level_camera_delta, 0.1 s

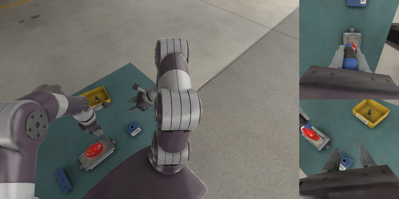R -102 676 429, -73 69 4, 5 -1 100, 50. L -250 665 286, 4 100 0, 54 -2 -84, 30. Base. Camera 854, 0 82 58, 100 0 0

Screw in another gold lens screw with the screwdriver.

R500500500 L500504499500559501491 B500500500
